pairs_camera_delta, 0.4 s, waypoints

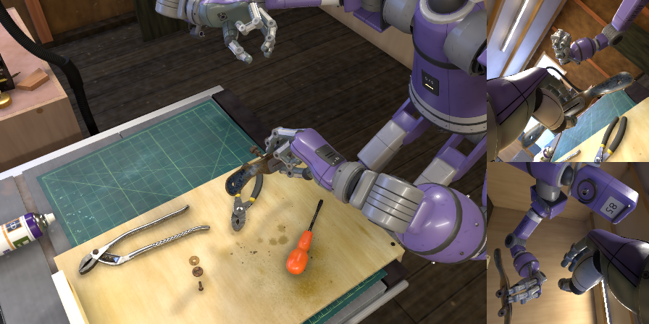R 23 -197 786, 31 86 -40, 90 -41 -18, 21, tips 15 29 124, 24 65 126, 6 65 125, -10 40 66. L 68 -3 784, -59 20 78, 40 91 7, 25, tips 15 -31 123, 24 -70 125, 6 -72 126, -10 -43 55. Camera 1618, 1 -66 -75

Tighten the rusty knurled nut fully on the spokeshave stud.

R: position x=+27 y=+50 z=-6 rotation rx=-16.2 ry=-48.4 rz=+11.1 grip=-1 thumb thumb_x=+0 thumb_y=+0 thumb_z=+0 index index_x=+0 index_y=+1 index_z=+0 middle middle_x=+0 middle_y=+1 middle_z=+0 ring ring_x=+0 ring_y=+0 ring_z=+0 | L: position x=+72 y=+30 z=-55 rotation rx=+3.6 ry=-5.8 rz=+9.5 grip=-15 thumb thumb_x=+2 thumb_y=-23 thumb_z=-9 index index_x=-2 index_y=+11 index_z=-3 middle middle_x=+0 middle_y=+14 middle_z=-6 ring ring_x=+0 ring_y=+0 ring_z=+0
